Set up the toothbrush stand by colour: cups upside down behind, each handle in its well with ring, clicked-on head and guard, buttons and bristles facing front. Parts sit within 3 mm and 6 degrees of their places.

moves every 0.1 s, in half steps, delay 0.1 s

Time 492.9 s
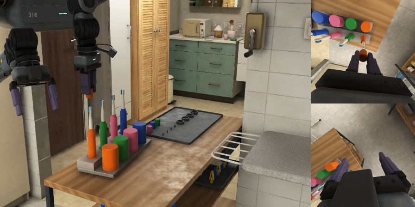C516 R414580506524589462420497440094e342578576 L442580559500600500462500407025e475482618

L500532500
L498536501
L498532501
L500528500
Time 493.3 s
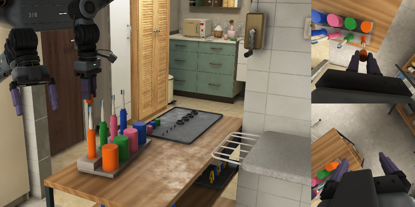C516 R414580506524589462420497440094e342578576 L441586559500600500462500407025e474487617

L500526500
L502524499
L502526499
L502522499
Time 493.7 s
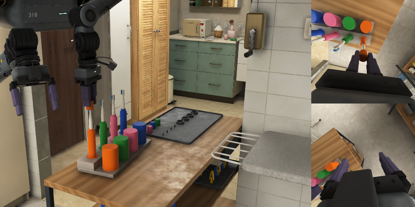C516 R414580506524589462420497440094e342578576 L442592559500600500462500407025e474491617

L502520499
hold
hold
hold
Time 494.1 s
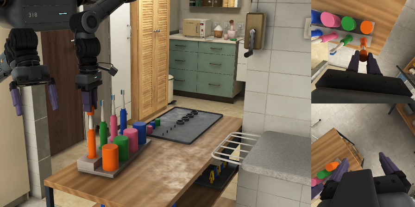C516 R414580506524589462420497440094e342578576 L442596559500600500462500407025e474492616

L500500500500500500513
hold
hold
hold
hold
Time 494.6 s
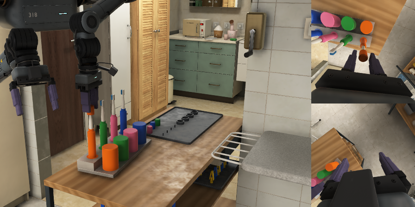C516 R414580506524589462420497440094e342578576 L442596559500600500462500407038e474492616

hold
L500484500
L502456499
L518434498500502500500
L541422497
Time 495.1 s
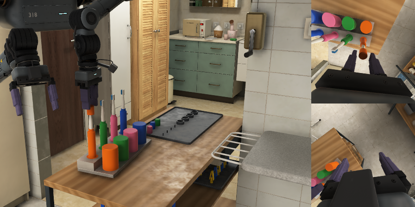C516 R414580506524589462420497440094e342578576 L442589559500600500462500407038e475487618

L564440508500502500500e529454530
L578482530500502500500e543476540
L578518556e559496554
L566532577500502500500
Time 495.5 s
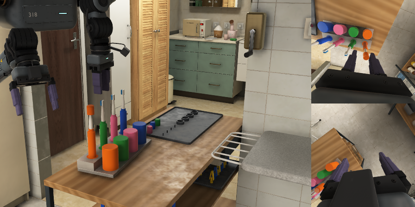C516 R414580506524589463420497440094e342578576 L457581563500600500461500408038e485481627

L555536587500504500500
L548540591
L545540595500502500500
L542538598
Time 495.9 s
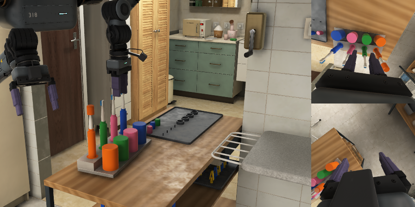C516 R414580506524589463420497440094e342578576 L469589582500600500459500409038e498484643

L539538596500502500500e540510575
L539540595e533508573
L537540595501502502500e531516578
L535540598501504502500e532538593
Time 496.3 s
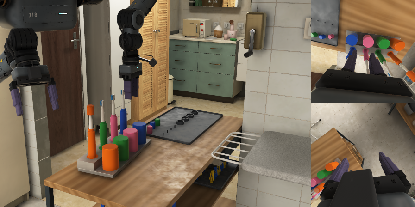C516 R414580506524589463420497440094e342579576 L477596601500600499458500409038e504486656

Re498496501 L535540598e530552606
L537540597502502499500e522550607
L537540597e512536604
L535544596500502500500e502536605
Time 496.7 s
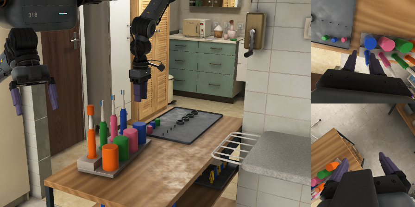C516 R414580506524589463420497440094e342578576 L486606625500600500456500410038e511497683

L535546596e494536606
L534548594500502500500e486536602
L534550592e481530593
L535554591499502498500e478520586
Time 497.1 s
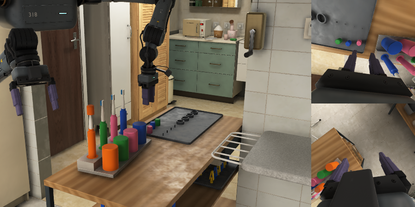C516 R414580506524589463420497440094e342578576 L493617646499600500454500411038e508504706

L534558588499504498500e475522576
L531564585e475524563
L524564570500502500500
L517556545
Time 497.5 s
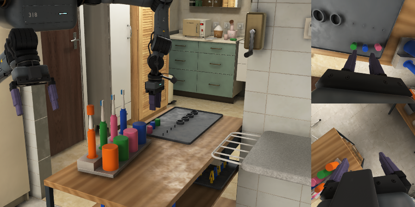C516 R414580506524589463420497440094e342578576 L500630665500600500453500412038e504509719

L510544522
L503532509
L502518506
hold
